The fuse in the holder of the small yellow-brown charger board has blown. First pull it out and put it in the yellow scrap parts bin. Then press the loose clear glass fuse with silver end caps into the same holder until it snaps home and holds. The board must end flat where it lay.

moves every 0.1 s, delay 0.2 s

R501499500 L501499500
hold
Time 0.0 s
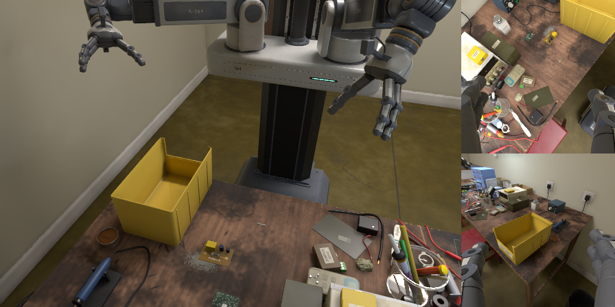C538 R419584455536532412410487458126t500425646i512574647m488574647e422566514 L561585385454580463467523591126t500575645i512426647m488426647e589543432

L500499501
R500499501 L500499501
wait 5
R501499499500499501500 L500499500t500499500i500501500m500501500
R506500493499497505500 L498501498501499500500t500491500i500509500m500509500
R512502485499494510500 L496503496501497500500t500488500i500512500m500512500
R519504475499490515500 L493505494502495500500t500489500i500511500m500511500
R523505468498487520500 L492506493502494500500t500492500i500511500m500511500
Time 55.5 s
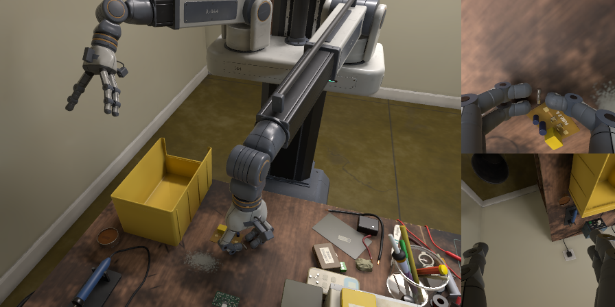C538 R412599423481572433588482456126t500425646i512574647m488574647e443558479 L507657362500600500413500451016t500517630i512485630m488484630e519592384

hold
L501500501
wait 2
L502500501t500496501i500504501m500504501
L502500502
Li500505500m500505500
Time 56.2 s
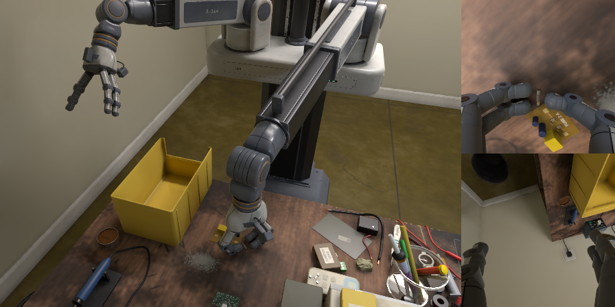C538 R412599423481572433588482456126t500425646i512574647m488574647e443558479 L507658362499600500413499451015t500516629i512485630m488484630e519592384

Lt500497501i500505500m500505500
Lt500497501i500505500m500505500
Li500505500m500505500
Lt500497501i500505500m500505500
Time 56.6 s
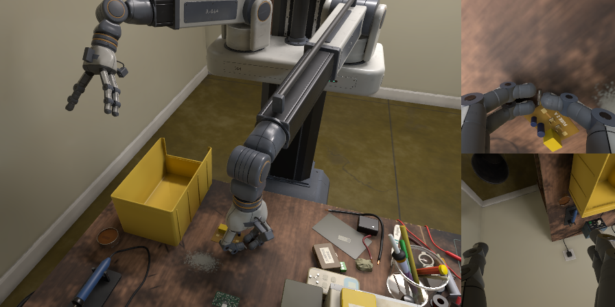C538 R412599423481572433588482456126t500425646i512574647m488574647e443558479 L507657362499600499413499451005t500511629i512490631m488490631e519592385

Lt500497501m500501500
Lt500501500i500501500m500501499
Lt500499498i500502498m500503498
Lt500498498
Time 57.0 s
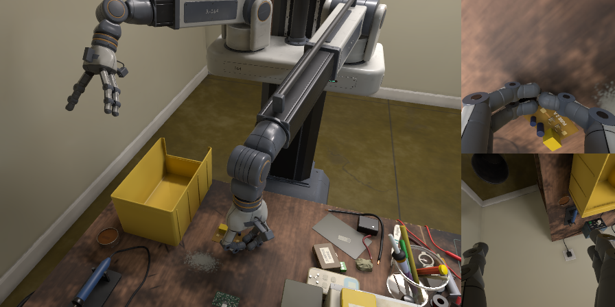C538 R412599423481572433588482456126t500425646i512574647m488574647e443558479 L507657362499600500413499451000t500509630i512494632m488492632e519592384

Li500502498
Li500503499
hold
hold
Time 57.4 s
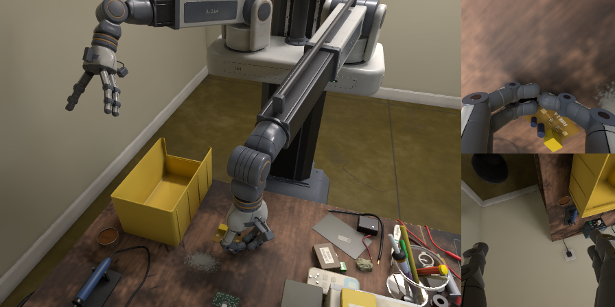C538 R412599423481572433588482456126t500425646i512574647m488574647e443558479 L507658362499600500413499451000t500510629i512494630m488493631e519592385

hold
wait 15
L501499501
L501497501
L501494500
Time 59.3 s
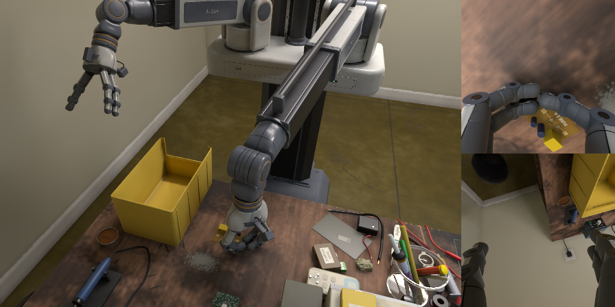C538 R412599423481572433588482456126t500425646i512574647m488574647e443558479 L507658362499600500413499451000t500510629i512494631m488493631e519592385

L500492500500499500500
L500490501i500502498
L500489501t500498499m500501500
L501492501
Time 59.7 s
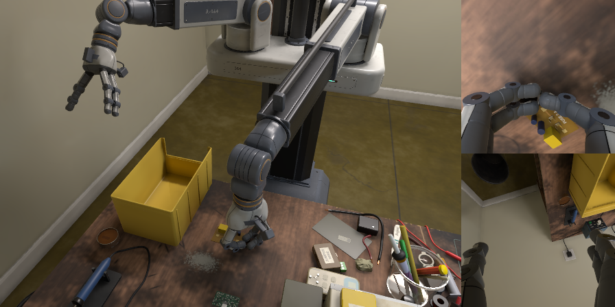C538 R412599423481572433588482456126t500425646i512574647m488574647e443558479 L507656362500600500413500450000t500510629i512494631m488494631e519591384

hold
L501498500
hold
hold
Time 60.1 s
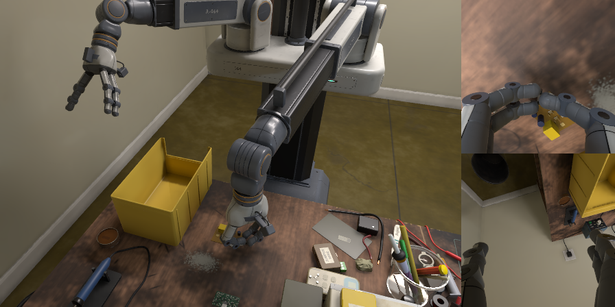C538 R412599423481572433588482456126t500425646i512574647m488574647e443558479 L507654362500600500413500450000t500510629i512494630m488494631e519589385

hold
L498487503499505500500
L496473504498509500500
L493458506496514500500
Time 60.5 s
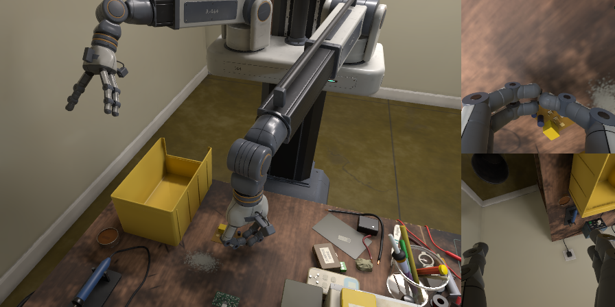C538 R412599423481572433588482456126t500425646i512574647m488574647e443558479 L507652362500600499412499452000t500510629i512494630m488494631e519587385

L492448507495518500500
L491439509495522500500
L490436509494523501500
L486439513494526500500
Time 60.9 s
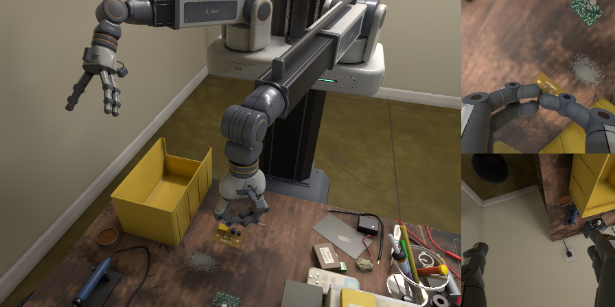C538 R412599423481572433588482456126t500425646i512574647m488574647e443558479 L504632365499600493403497475000t500510629i512494630m488494631e517571391

L481448518493528499500i500502499
L475466525492530499500
L470485530491531498500
L467496533490531497500
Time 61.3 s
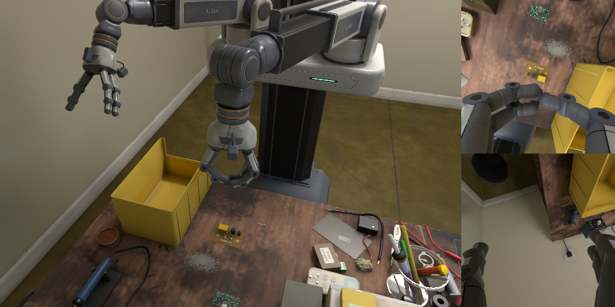C538 R412599423481572433588482456126t500425646i512574647m488574647e443558479 L496611372495599484401497515000t500510629i512494630m488494631e513554402

L466499534490531497500t500497498m500502499
L466499535490531498500i500503499
L467499534490531498500
L467499534491531498500
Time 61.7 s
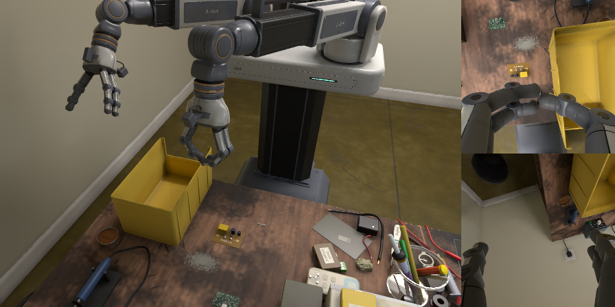C538 R412599423481572433588482456126t500425646i512574647m488574647e443558479 L483610383491596475414505551000t500510629i512494630m488494631e506554415

L467500534491532498500
L467505532490532498500
L469514528491529498500
L477534514494520498500
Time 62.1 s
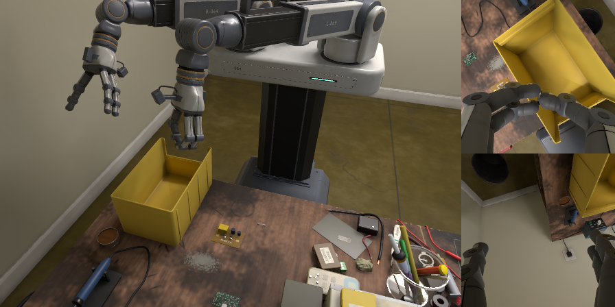C538 R412599423481572433588482456126t500425646i512574647m488574647e443558479 L469611397481593468446517582000t500510629i512494631m488494631e500556431

L486552500497510499500i500502499
L493559491
L496556489
L498548490
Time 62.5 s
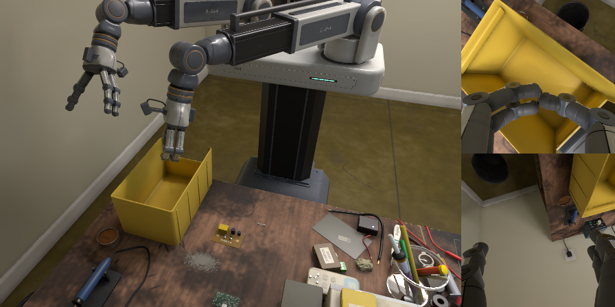C538 R412599423481572433588482456126t500425646i512574647m488574647e443558479 L459630400475591466468525591000t500510629i512494631m488494631e494574437

L499539492i500503498
L500529494i500502499
L500520496t500498499m500501499
L500510498
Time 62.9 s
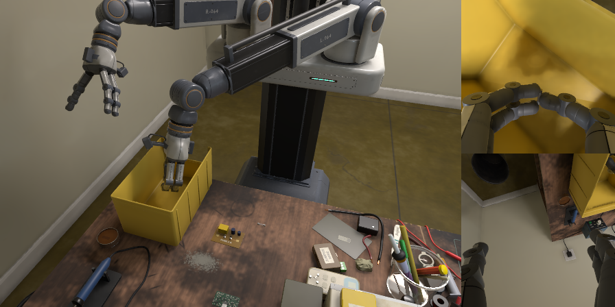C538 R412599423481572433588482456126t500425646i512574647m488574647e443558479 L458646397475591466468525591000t500510629i512494631m488494631e493586434

hold
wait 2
L501498500500501500500
hold
Lt500499500i500501500
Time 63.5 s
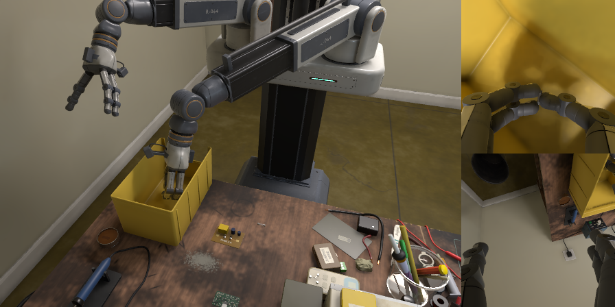C538 R412599423481572433588482456126t500425646i512574647m488574647e443558479 L458651396475591466468525591000t500510629i512494631m488494631e492591433

Lt500501500i500499500m500499500
Lt500502500i500498500m500497500
Lt500504500i500496500m500496500
Lt500508500i500490500m500491500
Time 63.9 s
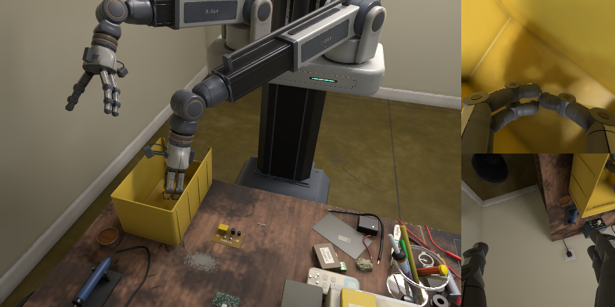C538 R412599423481572433588482456126t500425646i512574647m488574647e443558479 L458650396475591466468525591000t500510630i512494631m488494631e492591432

Lt500512500i500485500m500486500
hold
hold
Lt500502500
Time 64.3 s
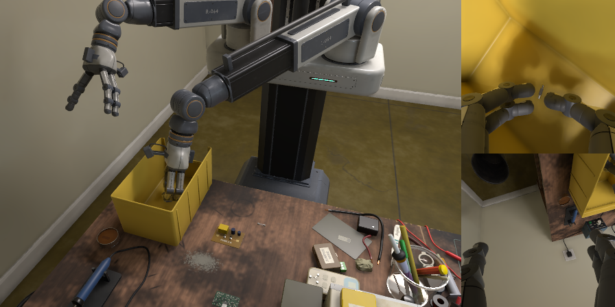C538 R412599423481572433588482456126t500425646i512574647m488574647e443558479 L458650396475591466468525591015t500518630i512486631m488486631e492591432

hold
hold
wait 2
L501488503500499500500
L502475506
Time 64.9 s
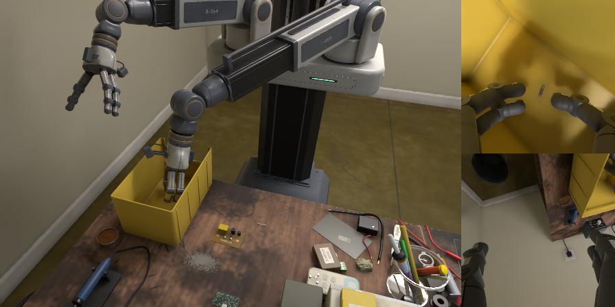C538 R412599423481572433588482456126t500425646i512574647m488574647e443558479 L458650396475591466468525591029t500523630i512478631m488478631e492591432

L503460509
L504450511
L505442512
L507439512500499501500
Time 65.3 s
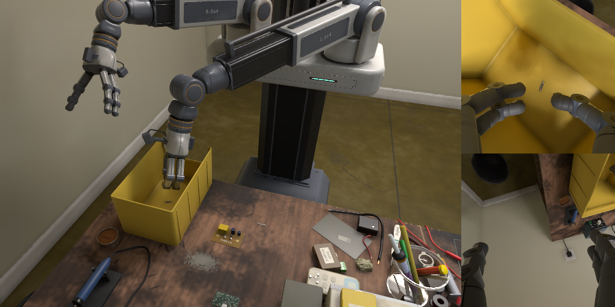C538 R412599423481572433588482456126t500425646i512574647m488574647e443558479 L459636399475591466468525591029t500523630i512478631m488478631e493579436

L517443505501495502500
L529452496502490503500
L542472483503484505500
L551491474504479507500
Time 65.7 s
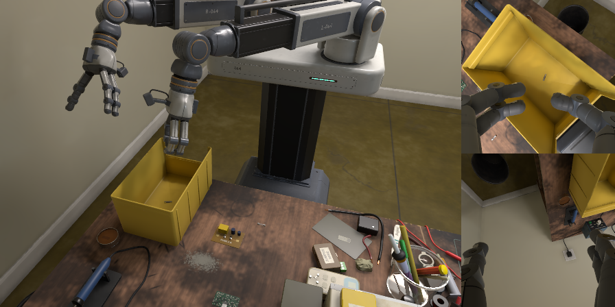C538 R412599423481572433588482456126t500425646i512574647m488574647e443558479 L463616402475591466463524590029t500523630i512478631m488478631e497564439

L557502469505477507500
L557504469506477506500
L555511470507478504500
L551521473509479502500
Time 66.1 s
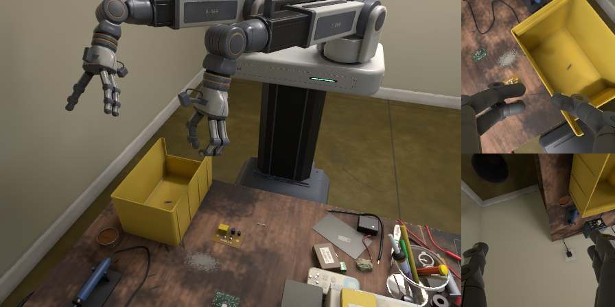C538 R412599423481572433588482456126t500425646i512574647m488574647e443558479 L484612391477590464437514576029t500523630i512478631m488478631e513559433

L543535479513482498500
L535545484516486494500
L528548488517489492500
L524544491515490492500
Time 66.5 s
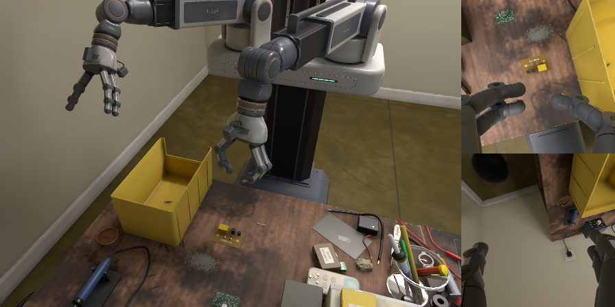C538 R412599423481572433588482456126t500425646i512574647m488574647e443558479 L504623381485595474418503557029t500523630i512478631m488478631e527564420

L520537493513492493500
L516530495511493495500
L512522496508495496500
L509514497505497497500
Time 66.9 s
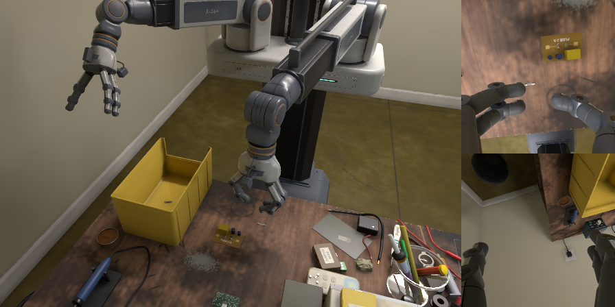C538 R412599423481572433588482456126t500425646i512574647m488574647e443558479 L514641378497600493411501546029t500523630i512478631m488478631e528577405

L505507499
L502501500501499500500
hold
hold
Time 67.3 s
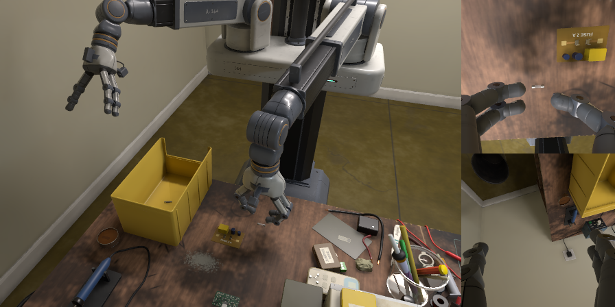C538 R412599423481572433588482456126t500425646i512574647m488574647e443558479 L517647377500600500409501542029t500523630i512478631m488478631e528583399

hold
L501506501
L501513501499499500500
L501517501
L501516500500499500500
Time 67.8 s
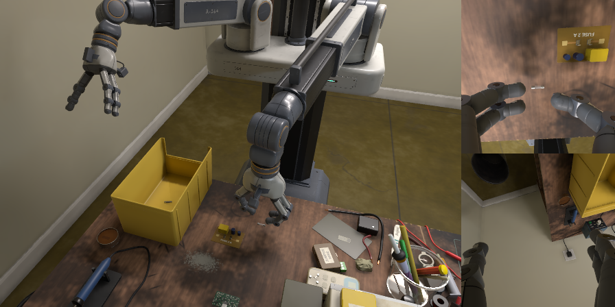C538 R412599423481572433588482456126t500425646i512574647m488574647e443558479 L517649377500600500409500542029t500523630i512478631m488478631e528584399

L501513500500499500500
L501510500
L500507501
L500504501
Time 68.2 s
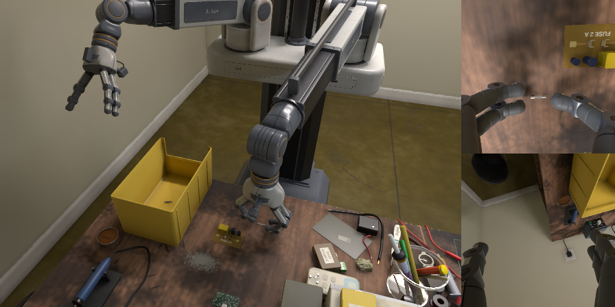C538 R412599423481572433588482456126t500425646i512574647m488574647e443558479 L517656376500600500408501540029t500523630i512478631m488478631e528591399

L500502501
L501501501
hold
hold
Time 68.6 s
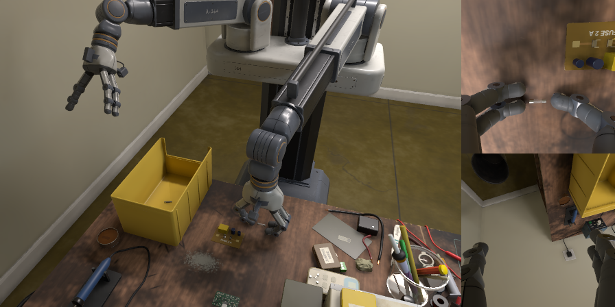C538 R412599423481572433588482456126t500425646i512574647m488574647e443558479 L517658377500600499408501540029t500523629i512478631m488478631e528592399

Lt500493500i500505500m500505500
hold
Li500505500m500505500
Lt500497500i500505500m500505500
Li500505500m500505500
Lt500498500i500505500m500505500
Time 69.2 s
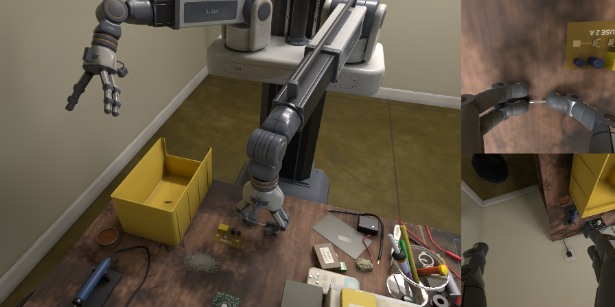C538 R412599423481572433588482456126t500425646i512574647m488574647e443558479 L517658377500600499408501540018t500517629i512482631m488482631e528592399

Lt500502500i500505500m500501500
Li500505500m500499500
L500500500i500505500
Li500505500m500499500
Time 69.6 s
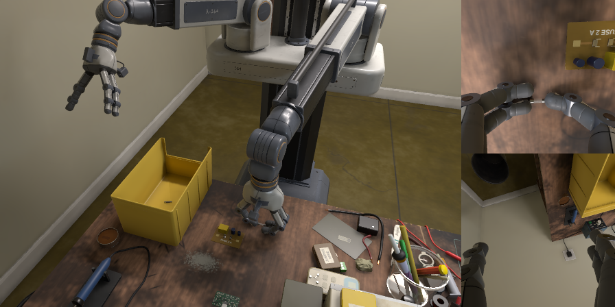C538 R412599423481572433588482456126t500425646i512574647m488574647e443558479 L517658377500600499408501540013t500516630i512488631m488485631e528592399

Li500505500
Lt500498500i500500499m500501500
Lt500496499i500501499m500503499
Lt500495499i500501499m500504499
